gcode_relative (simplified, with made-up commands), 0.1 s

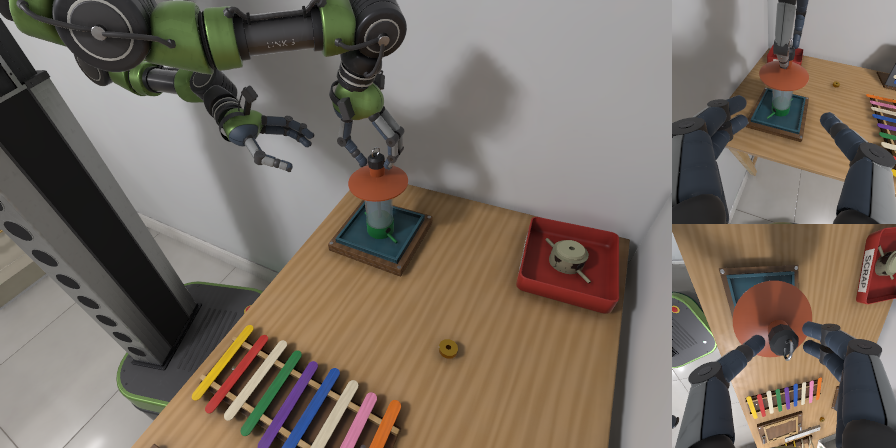R 675 45 207, 23 -6 -97, 93 -26 24, 41, tips 0 -30 145, 12 28 146, -12 29 146. L 512 64 207, 91 -10 -41, -11 -99 1, 82, tips 0 50 145, 12 -49 147, -12 -49 146. Base. Camera 789 -534 606, -25 69 -68, 97 23 -13

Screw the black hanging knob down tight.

T1 G91 G1 X0.1 Y-0.6 Z0.0 A-0.1 B0.1 C12.5 S42.0
T2 G91 G1 X0.0 Y0.0 Z0.0 A0.0 B0.0 C0.0 S81.7
